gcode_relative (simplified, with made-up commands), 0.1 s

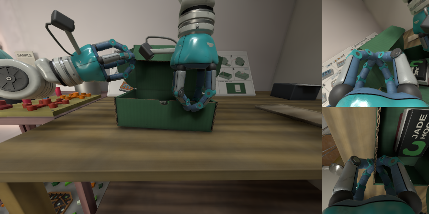R 389 -61 60, 0 -1 -100, 69 -73 1, 1, tips 0 -7 118, 8 0 119, 0 7 120, -9 0 120. L 479 77 167, 46 -85 27, -89 -45 12, 0, tips 0 7 117, 5 0 116, 0 -5 116, -7 0 118. Base. Head 0 17. Camera 170 0 125, 96 0 -30, 0 -100 0

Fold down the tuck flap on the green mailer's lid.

T1 G91 G1 X0.0 Y0.0 Z0.0 A0.0 B0.0 C0.0 S0.0
T2 G91 G1 X1.3 Y0.1 Z-1.1 A0.1 B-1.9 C0.1 S0.0
